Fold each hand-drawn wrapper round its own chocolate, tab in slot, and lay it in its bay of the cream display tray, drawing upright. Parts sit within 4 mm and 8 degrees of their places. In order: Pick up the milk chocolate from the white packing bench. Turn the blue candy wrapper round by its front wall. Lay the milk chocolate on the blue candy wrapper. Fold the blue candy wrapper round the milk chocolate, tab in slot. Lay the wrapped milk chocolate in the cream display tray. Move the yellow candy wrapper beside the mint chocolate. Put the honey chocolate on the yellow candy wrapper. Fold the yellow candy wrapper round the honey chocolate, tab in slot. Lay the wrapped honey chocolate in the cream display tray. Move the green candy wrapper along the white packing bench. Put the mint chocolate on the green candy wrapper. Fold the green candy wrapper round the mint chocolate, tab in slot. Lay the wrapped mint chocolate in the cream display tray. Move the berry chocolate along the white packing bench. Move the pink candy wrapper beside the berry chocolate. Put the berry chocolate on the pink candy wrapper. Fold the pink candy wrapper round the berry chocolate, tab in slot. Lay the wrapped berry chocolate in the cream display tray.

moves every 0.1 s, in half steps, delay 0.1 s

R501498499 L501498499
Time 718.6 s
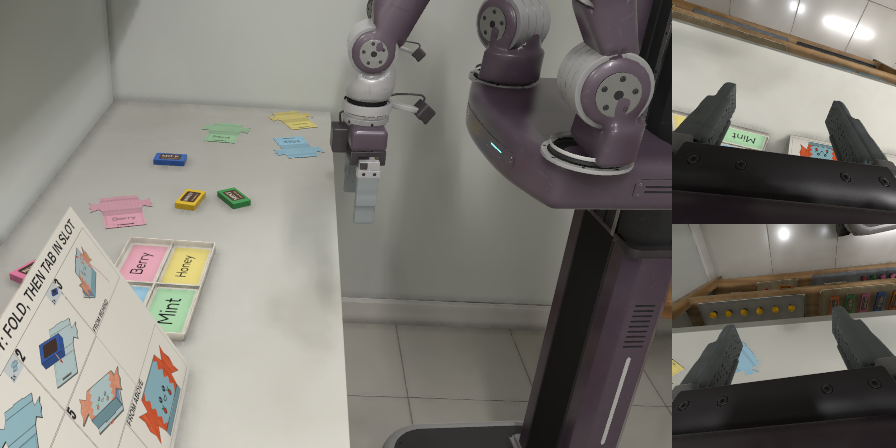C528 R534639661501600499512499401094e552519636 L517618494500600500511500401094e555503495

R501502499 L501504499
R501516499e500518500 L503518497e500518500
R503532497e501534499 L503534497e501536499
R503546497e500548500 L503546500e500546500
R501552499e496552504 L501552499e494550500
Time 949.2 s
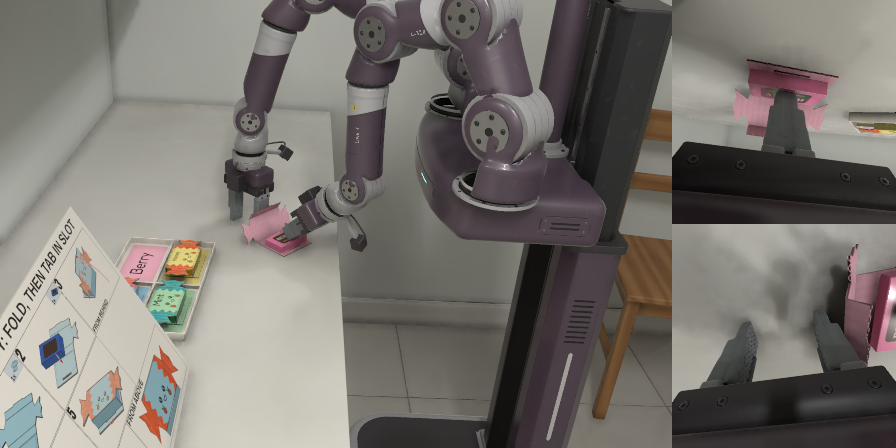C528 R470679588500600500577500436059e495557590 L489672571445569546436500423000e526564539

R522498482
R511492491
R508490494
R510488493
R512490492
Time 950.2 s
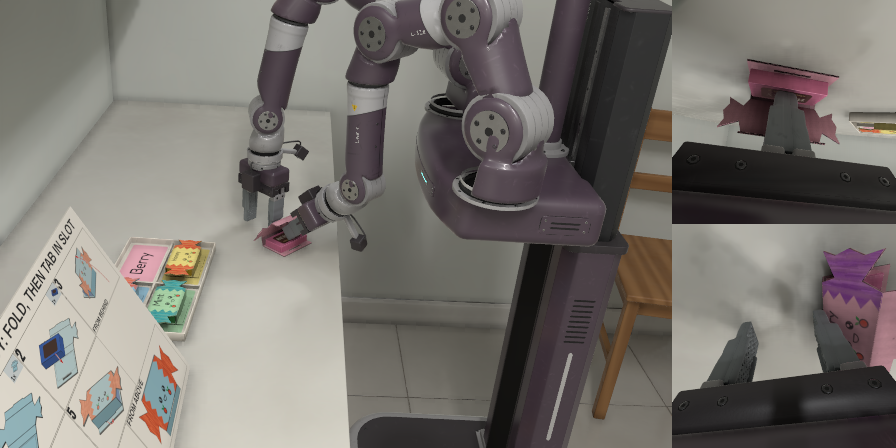C528 R476675582500600500577500436059e499552585 L489672571445569546436500423000e526564539

R497496503
R482488516
R473470524
R474450522
R484444515
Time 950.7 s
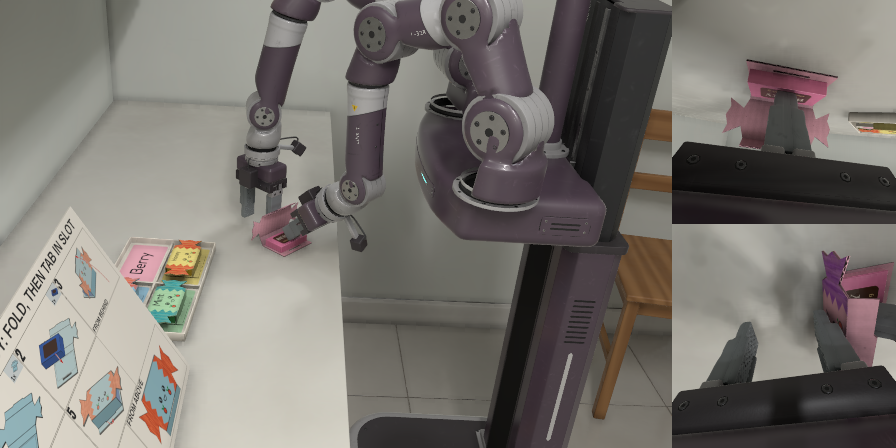C528 R475674584500600500577500436059e499550587 L489672571445569546436500423000e526564539

R495450506
R500466500
R499482499
hold
hold
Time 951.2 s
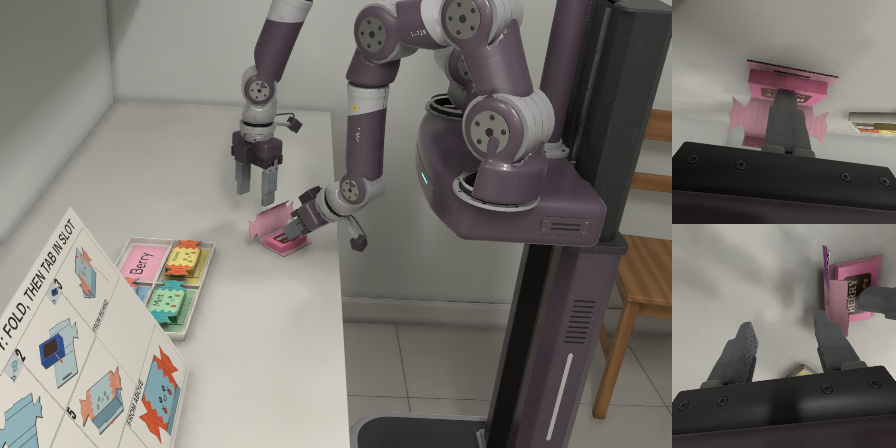C528 R472662586500600500577500436059e503543589 L489672571445569546436500423000e526564539

hold
hold
hold
R500502500
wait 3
R510498493
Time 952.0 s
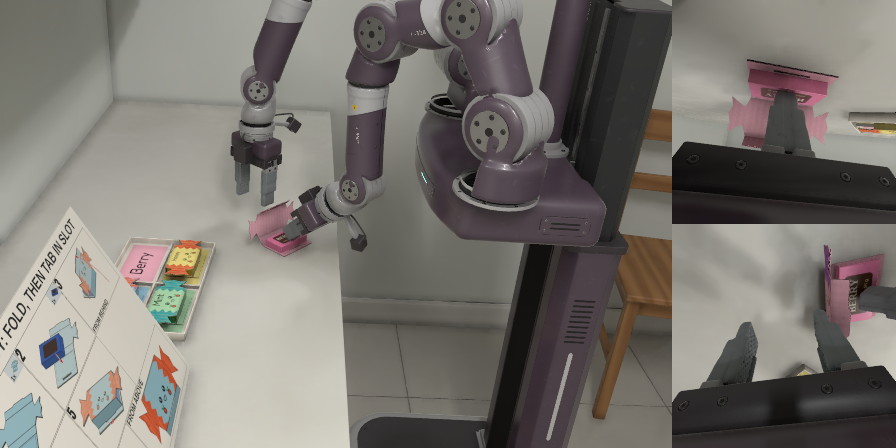C528 R472663586500600500577500436059e503543589 L489672571445569546436500423000e526564539

R519498482 L504512496
R530500473 L504502496
R537502469 L504494493
R540506469 L505490477
R537508472 L508488456
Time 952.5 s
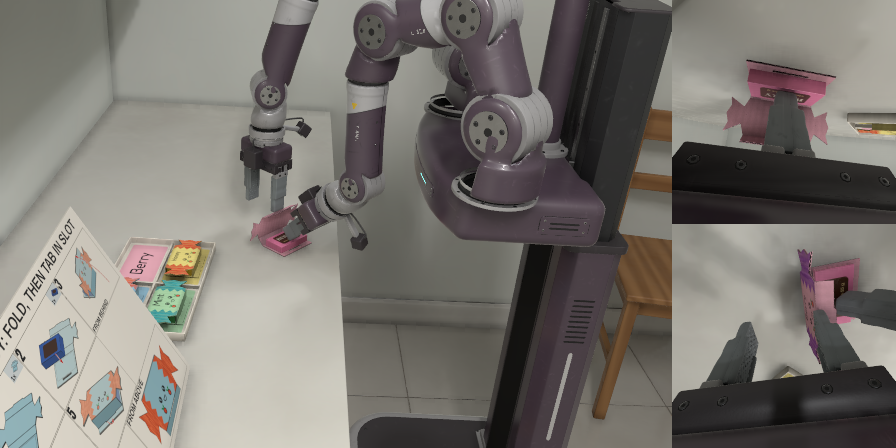C528 R478663581500600500577500436059e505542586 L489672570446571546436500423000e526563539

R533510473 L510490436
R529512478 L510492427
R523518481 L509494432
R521522484 L508496444
R519528485 L506496467
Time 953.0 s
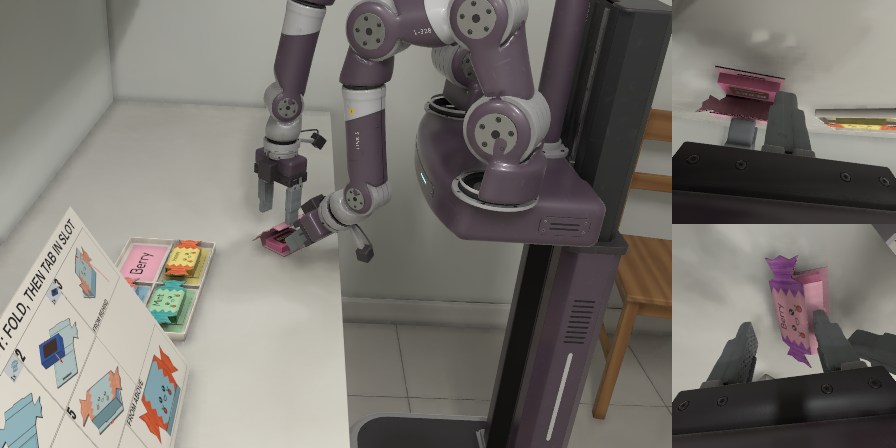C528 R485667575500600500577500436059e506542580 L491670553446571546436500424000e523560528

R516530488 L502498489
R512530492
R506526497
R503516500
hold
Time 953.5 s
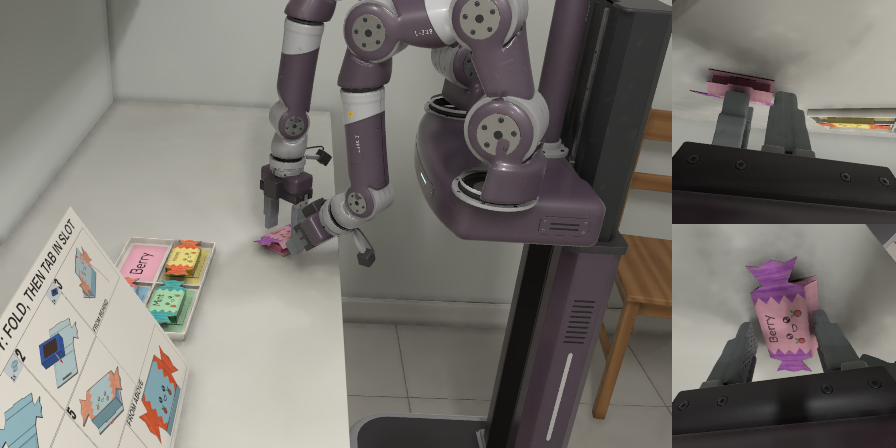C528 R488674572500600500577500436059e503548577 L491669551446571545436500423000e522560525

hold
hold
hold
R503500497
R504502496
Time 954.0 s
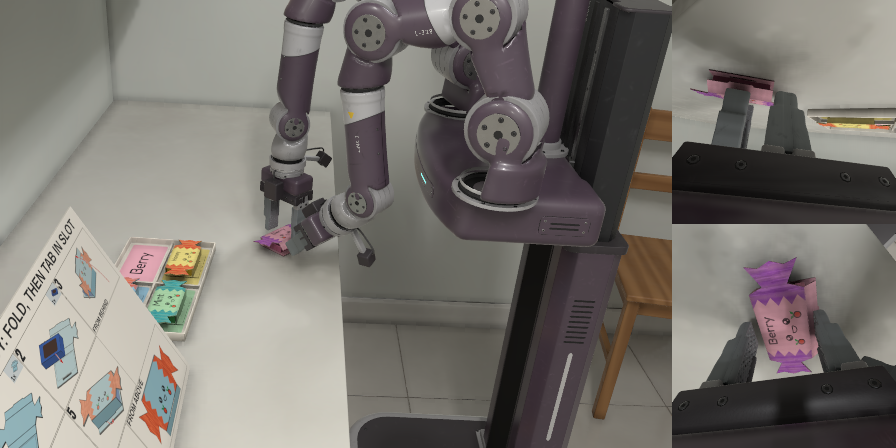C528 R488674573500600500577500436059e503549577 L491669551446571545436500423000e522560525

R503506497
R500508500
R500508500
R501504501
R501502501
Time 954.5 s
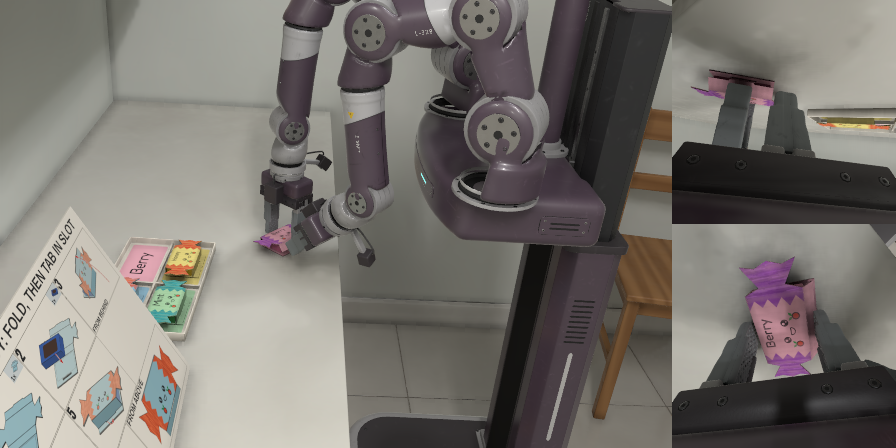C528 R488676572500600500577500436059e502550576 L491669551446571545436500423000e522560525

hold
hold
R500498500500500500497
R500498500500500500496
R503500500500500500497
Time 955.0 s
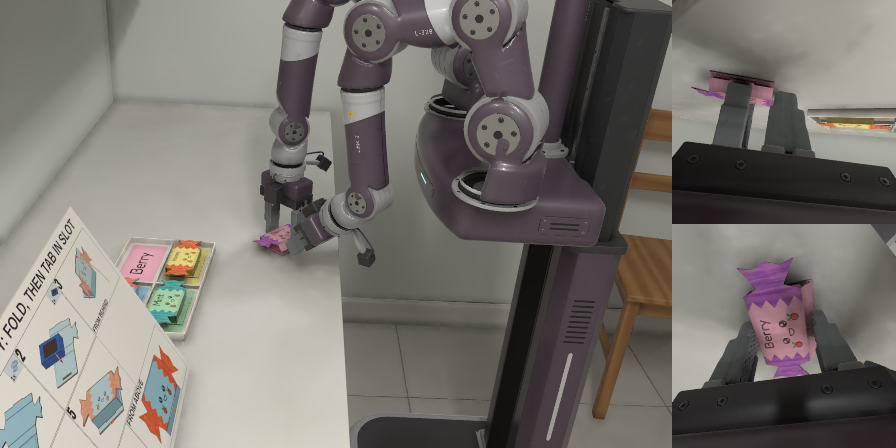C528 R488676572500600500577500436056e502551576 L491669551446571545436500423000e522560525

R503500500
R503498500500500500497
hold
R501500501500500500497
hold
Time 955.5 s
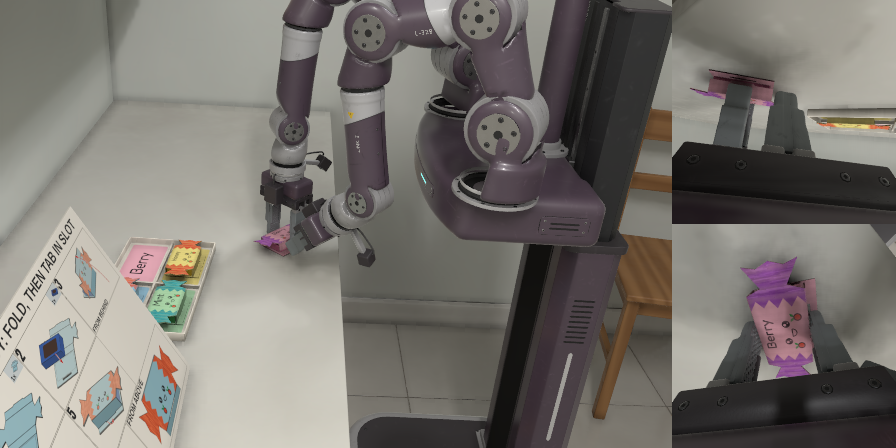C528 R488676572500600500577500436051e502551576 L491669551446571545436500423000e522560525

hold
R503500500497500497500
R504500498494500495500
R504502498493500490500
R506504497493498490500
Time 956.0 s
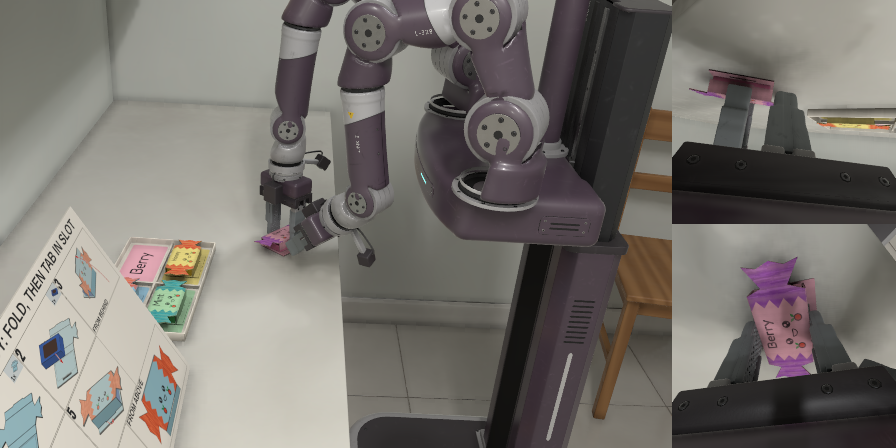C528 R488676572502600498577497436050e502551577 L491669551446571545436500423000e522560525

R507506495496500496500
R507506495501500501500
R506508497506500505500
R506510497506500505500
R506510497505500507500
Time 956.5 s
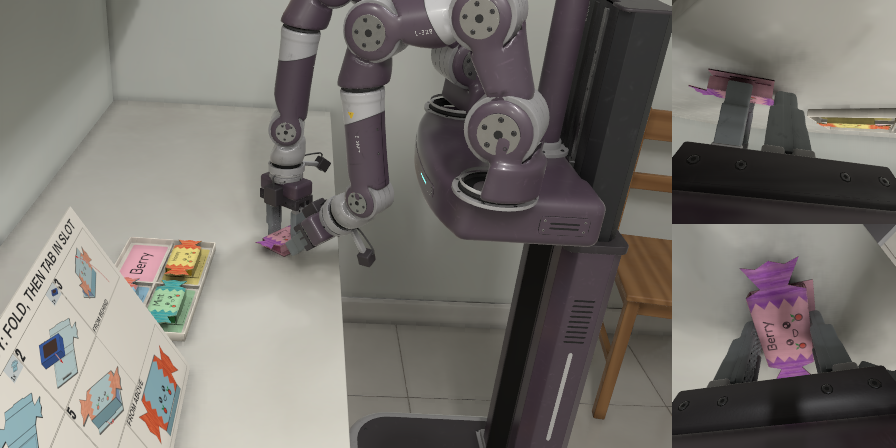C528 R489677571503600498577496436050e502552577 L491669551446571545436500423000e522560525

R506508497503500506500
hold
R504506498
Re486506492
hold
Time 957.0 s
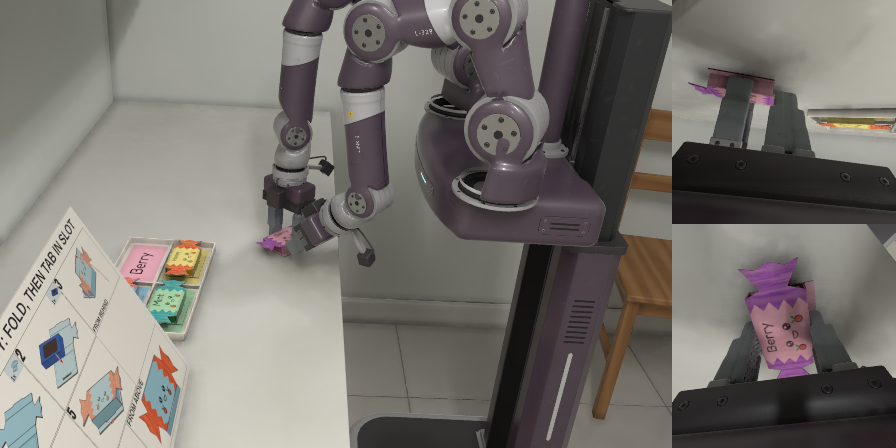C528 R489678571500600499577500436050e502552575 L491670551446571545436500423000e522560525

hold
hold
R503498500500500500500
hold
R500498500
hold
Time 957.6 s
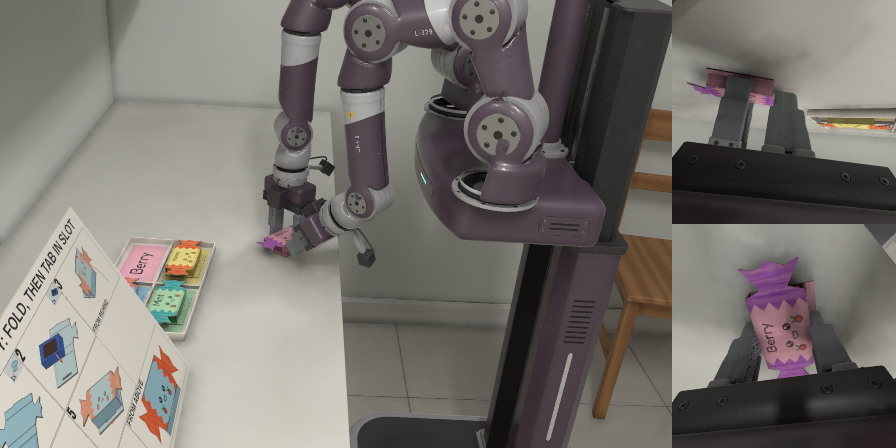C528 R489678571500600500577500436050e501552574 L491670551446571545436500423000e522560525

R500498500500500500508
hold
hold
R503492500
R504486498500500500497
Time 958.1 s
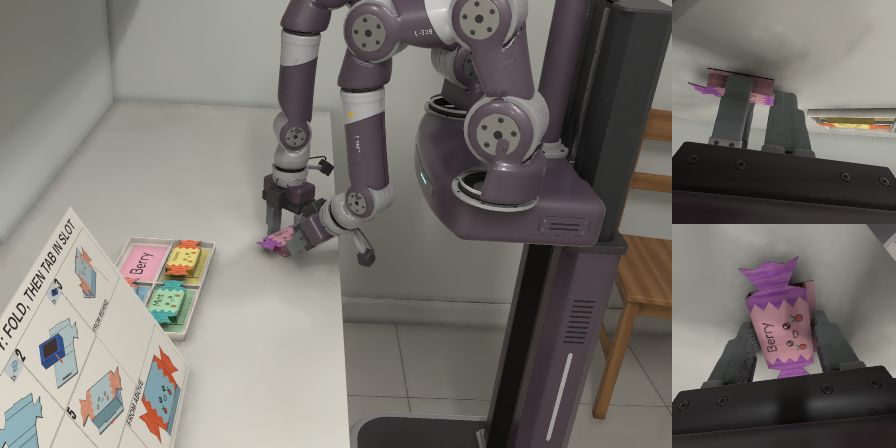C528 R489678571500600499577500436058e501552575 L491669551446571545436500423000e522560525

R504488498
R501494499500500500497
R500498500
R500498500500500500497
hold
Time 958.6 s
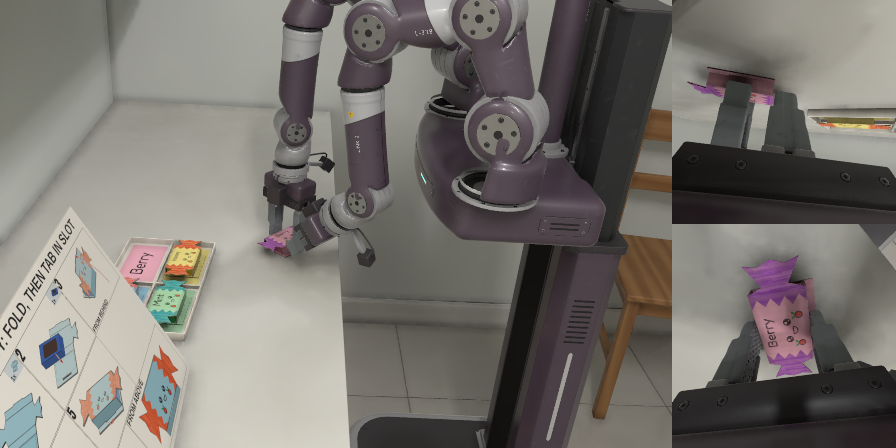C528 R489676571500600499577500436052e501550575 L491669551446571545436500423000e522560525

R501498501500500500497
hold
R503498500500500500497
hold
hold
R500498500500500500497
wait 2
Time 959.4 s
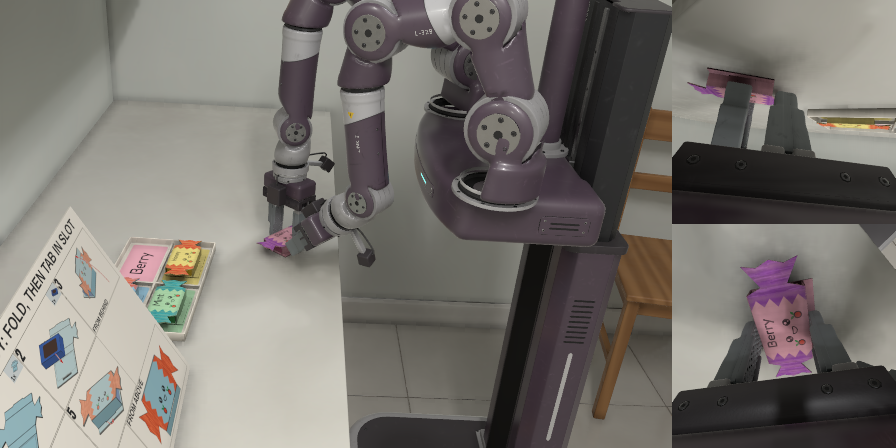C528 R489676571500600499577500436050e501550575 L491669551446571545436500423000e522560525

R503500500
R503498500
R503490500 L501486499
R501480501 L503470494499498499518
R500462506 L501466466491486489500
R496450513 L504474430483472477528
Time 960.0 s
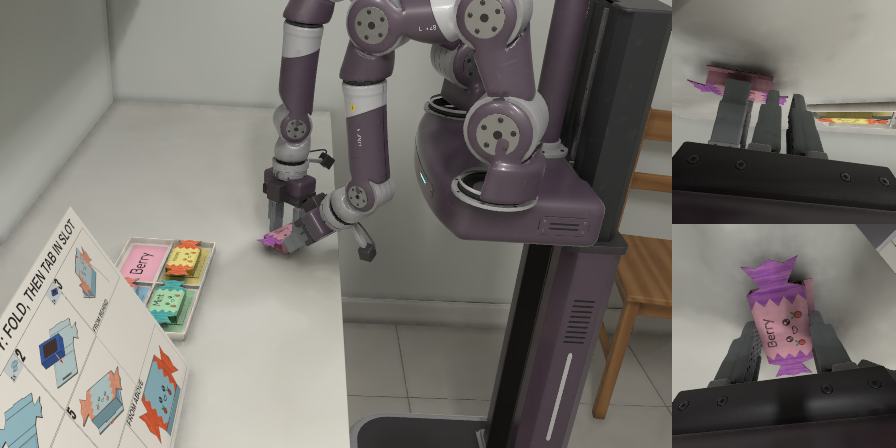C528 R489673571500600499577499436051e502549575 L491666549446572544437500422018e523557524

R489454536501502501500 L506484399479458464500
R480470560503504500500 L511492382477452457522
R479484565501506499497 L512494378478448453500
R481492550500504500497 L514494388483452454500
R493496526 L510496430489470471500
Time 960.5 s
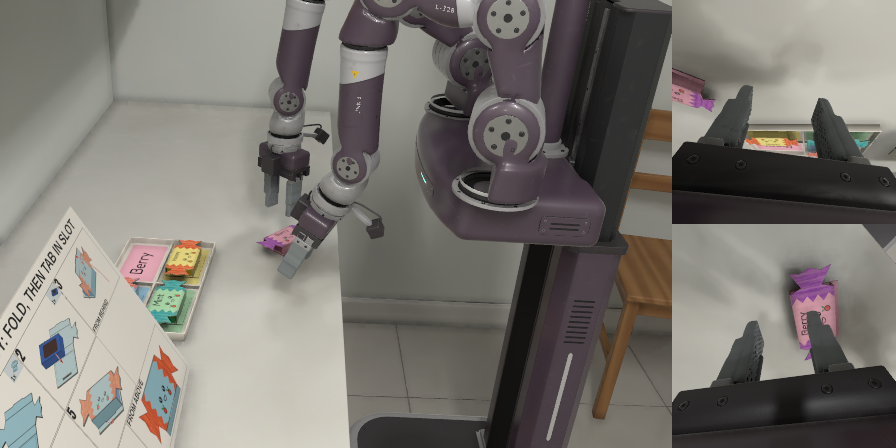C528 R486665581500600500575500434047e504541584 L493663525461591515466501406063e524542514

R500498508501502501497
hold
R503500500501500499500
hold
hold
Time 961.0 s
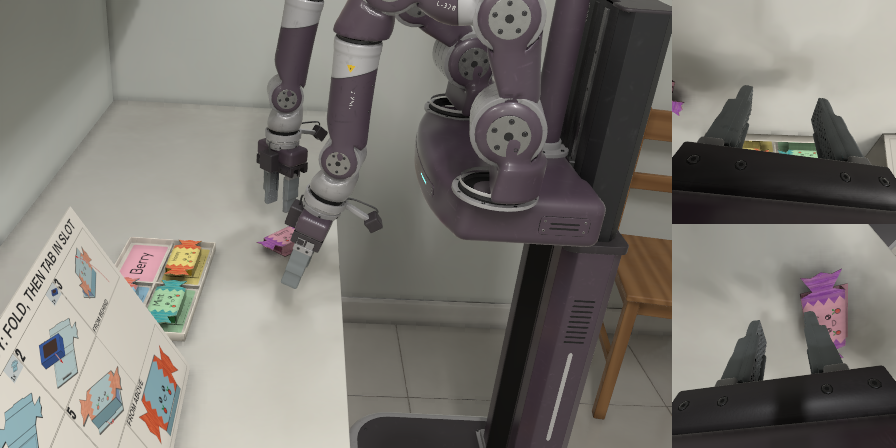C528 R485665584500600500574500433041e504541587 L494663517472596506478500402063e523540511

hold
R508500486500498500509
R516502468500498500531
R525504444500496500500
R530508432499494501500
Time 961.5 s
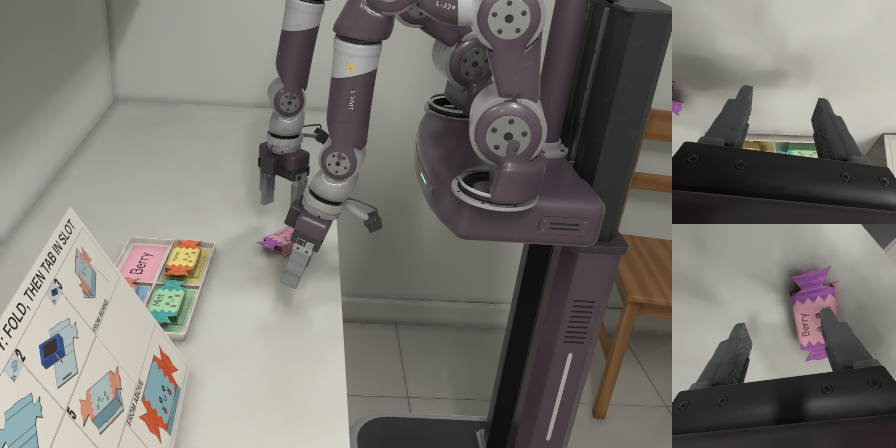C528 R486666580500600500575500434072e504541584 L494663517472596506479500402063e523540511

R522518450
R510524477
R503516494
hold
hold
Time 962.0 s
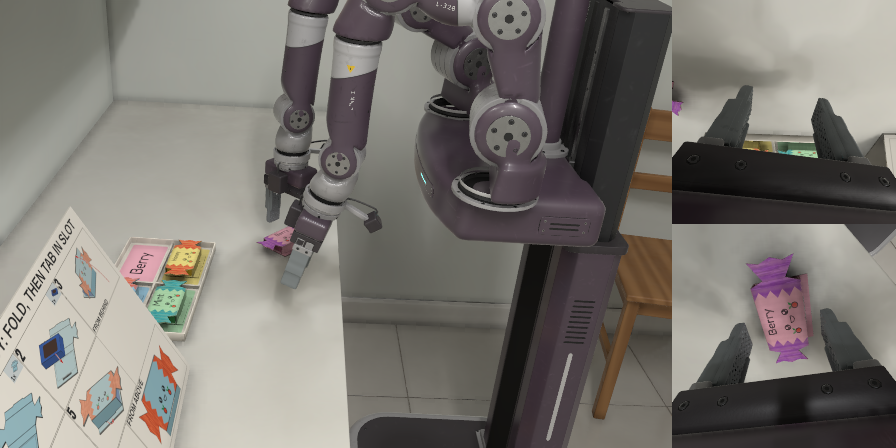C528 R490670571500600500577500436072e505544576 L494663516472596506479500402063e523540511

R503498500
hold
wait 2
R503498503
hold
hold
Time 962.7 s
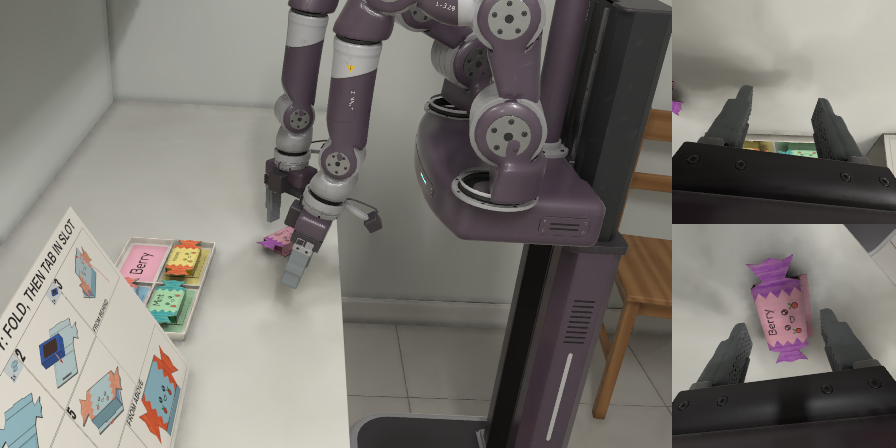C528 R490670572500600500577500436072e505544576 L494663516472596506479500402063e523540511

hold
R501508501
R501518501
R501524501
R500522500
R501518499
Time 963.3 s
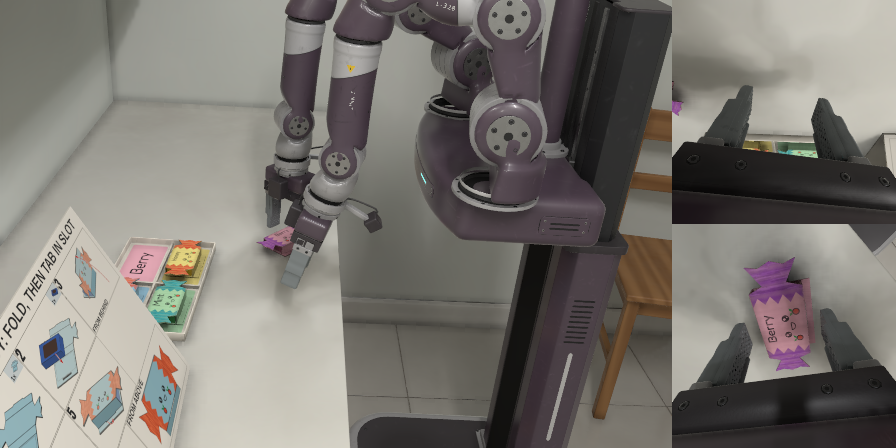C528 R490674572500600500577500436072e503547576 L494663516472596506479500402063e523540511

R501512499
hold
R501500501
hold
R501498501500500500497
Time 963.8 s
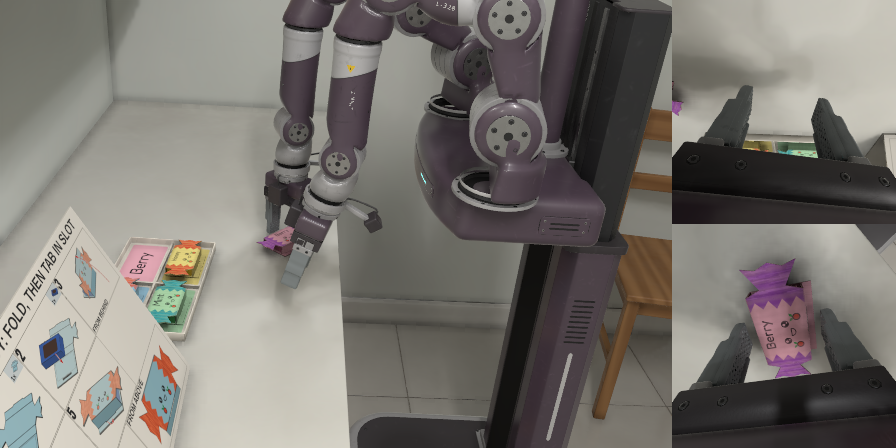C528 R490676572500600500577500436072e502550575 L494663516472596506479500402063e523540511

hold
R500498500500500500497
hold
R503498500500500500497
hold
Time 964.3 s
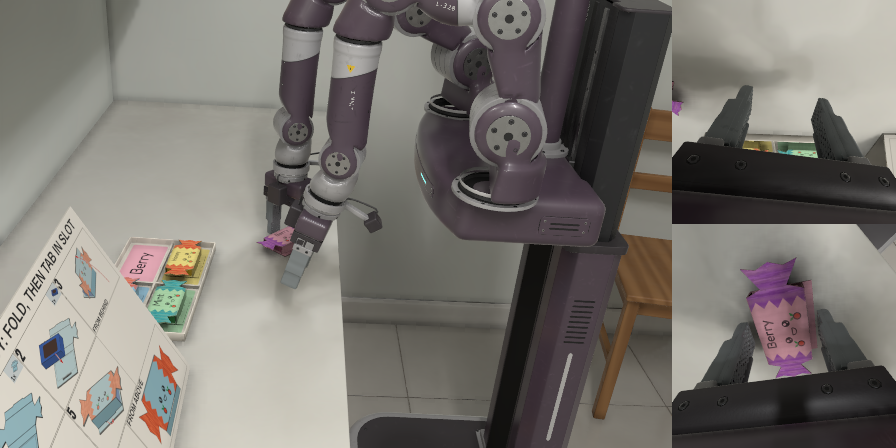C528 R490676572500600500577500436066e502550575 L494663516472596506479500402063e523540511

R501498501500500500497
hold
R501500501500500500497
hold
R503498500500500500497
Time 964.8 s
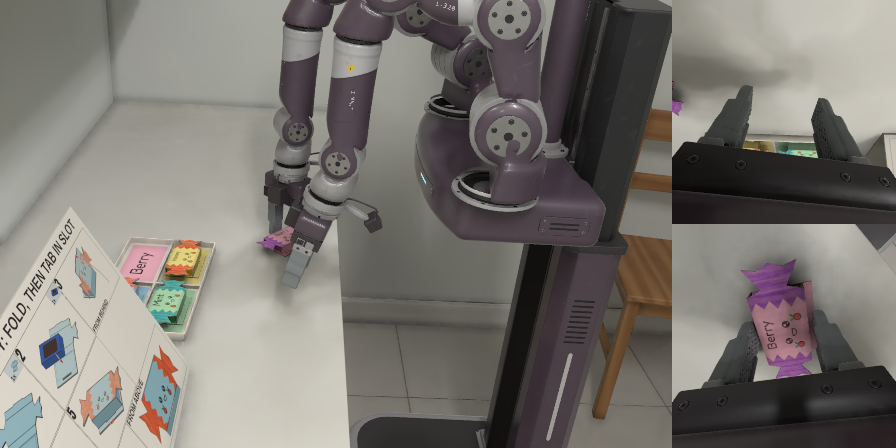C528 R490676572500600500577500436057e502550575 L494663516472596506479500402063e523540511

hold
R501498499500500500497
hold
R501498501500500500497
R501498501
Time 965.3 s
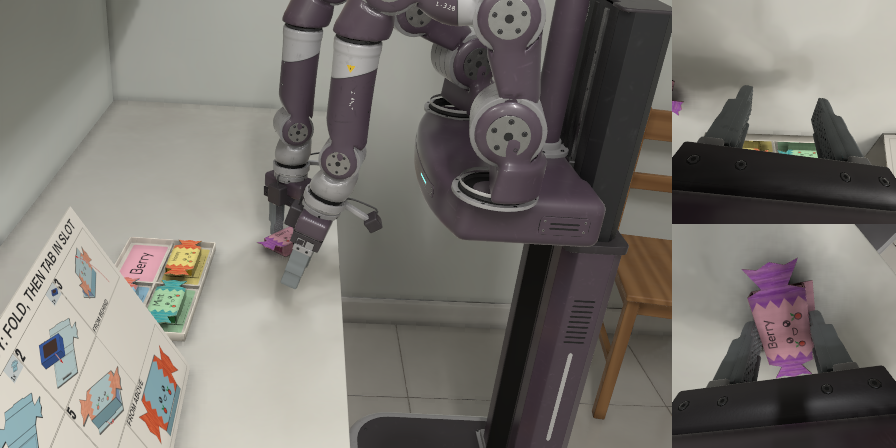C528 R490676572500600500577500436050e502550575 L494663516472596506479500402063e523540511

R501498501500500500497
hold
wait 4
R503488500 L507496471498486487512
R501476501 L510494442496470475526
R499460504 L513494424497464468500
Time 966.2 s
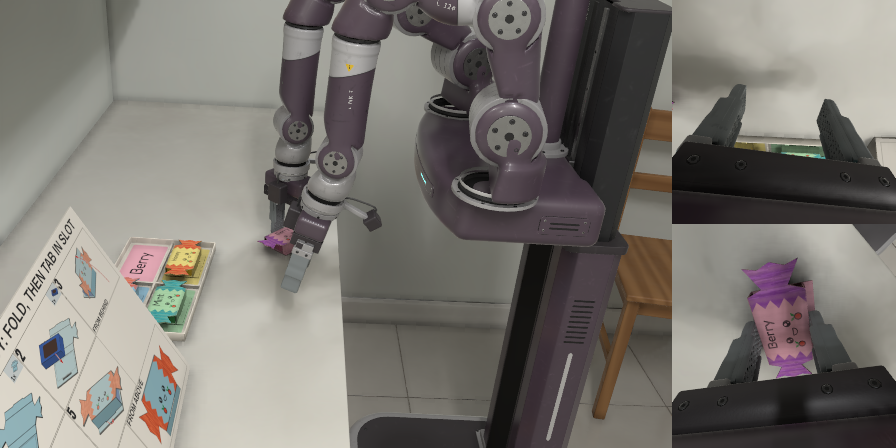C528 R490675572501600500577500436050e502549575 L494662513477597504485500401088e523539510

R495450514e513478509 L514494423499468466505e474494452
R486456539e513464536 L512492437499476472500e477498457
R478470562501502501500e504478552 L510494457501484482500
R479484565e498490550 L508498480498492490500
R482490549e494496538 L503496494
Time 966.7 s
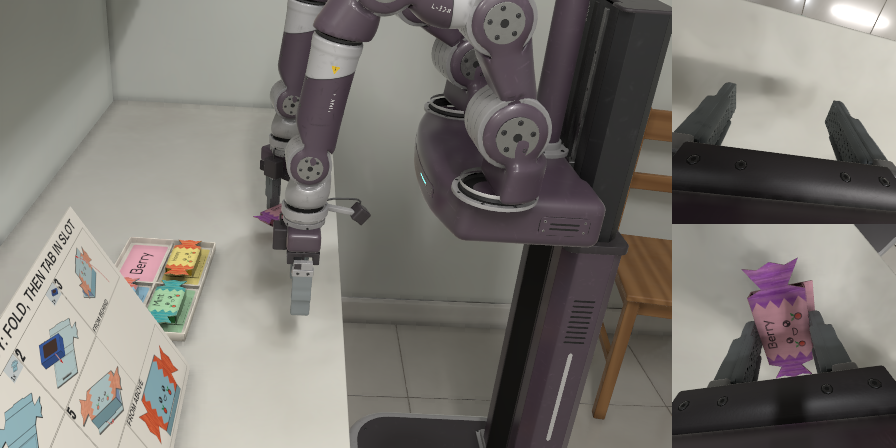C528 R486665580500600500576500435050e505541583 L497661498499600501507501400094e519538500

R491496527500500500500e495500520
Re499500507
hold
hold
B500501500
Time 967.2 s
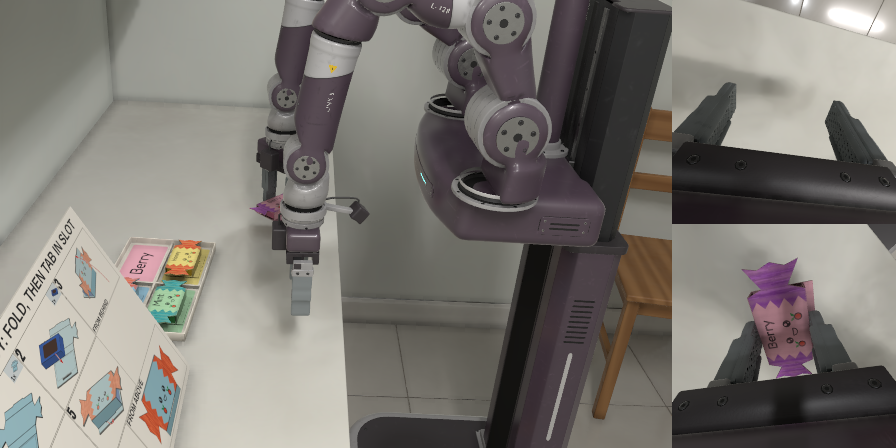C528 R485665585500600500576500435050e504541588 L497661497500600500507500400094e519538499

B502508500
B506521500
B511536500
B514548500
B515555501
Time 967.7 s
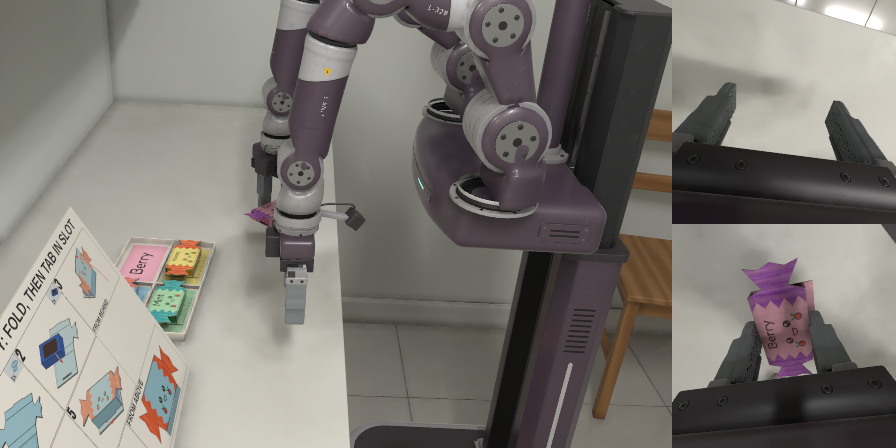C528 R482665576500600500576500435050e502541580 L494661488500600499507499400094e516538491

B515556501
B515552500
B512543500
B508529500
L503496506500500500500 B504514500
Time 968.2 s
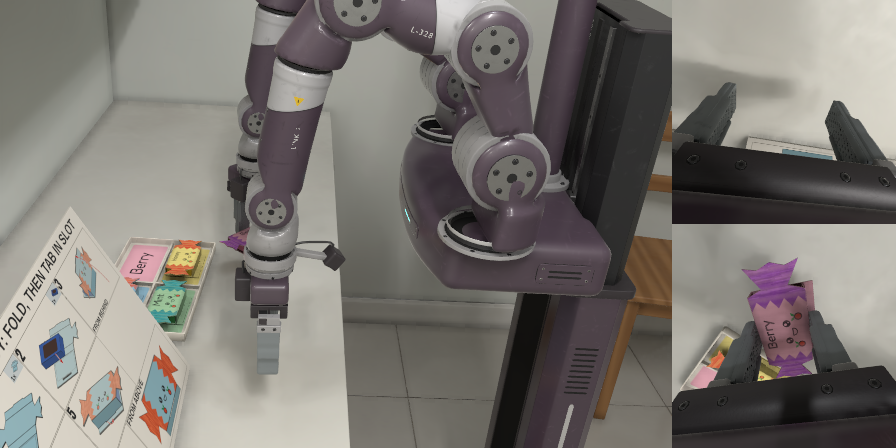C528 R475665550500600501576500435050e495541553 L487661462500600500507500400094e509538465

L505496507
hold
hold
hold
hold
